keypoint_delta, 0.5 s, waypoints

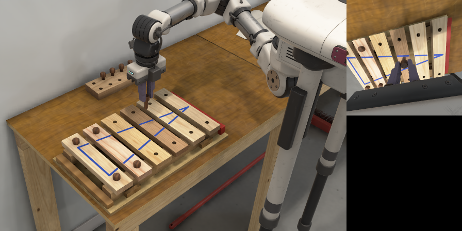R -47 829 1122, -1 100 1, 72 0 69, 19. Base. Camera 994, 3 63 78, 100 -4 0

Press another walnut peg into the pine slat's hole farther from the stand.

R537517350515499512487499485 B500500500
